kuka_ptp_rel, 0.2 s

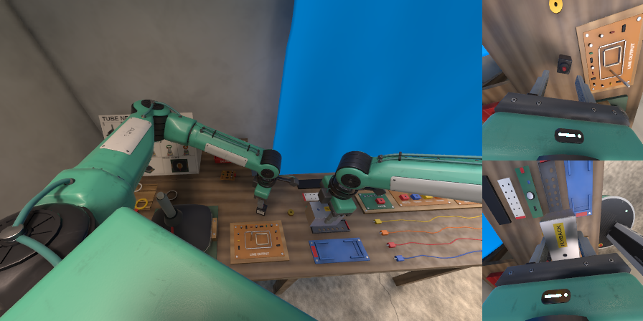R joints 101 25 -119 110 91 -64 -38, 502 -74 183, 0 0 -100, -86 -51 0, 56. L joints 78 36 -105 109 73 -73 -10, 503 136 98, 0 1 -100, -100 -7 0, 54. Torso joints 687. Base. Camera 127 37 728, 60 31 -73, 46 -89 0

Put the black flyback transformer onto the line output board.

R: PTP_REL {A1 0.05, A2 0.05, A3 0.02, A4 0.06, A5 0.03, A6 -0.02, A7 -0.01}
R: GRIP(45.5)
L: PTP_REL {A1 -0.38, A2 -1.02, A3 -1.53, A4 -0.86, A5 -0.75, A6 1.30, A7 -0.09}
